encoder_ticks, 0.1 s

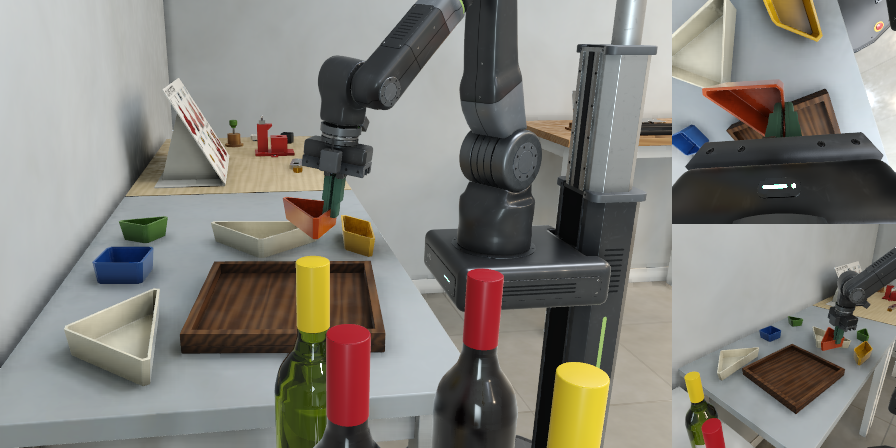R joints -30 18 113 -8 45 -27, 403 98 114, 11 -6 -99, -88 45 -12, 3. Torso joints 480. Base. Camera 533 1152 416, -12 -95 -30, -99 13 0
1706,2257,3334,1955,2562,1739,3,480,0,0,2048

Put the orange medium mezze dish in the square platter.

1614,2253,3345,1955,2553,1718,0,480,0,0,2048
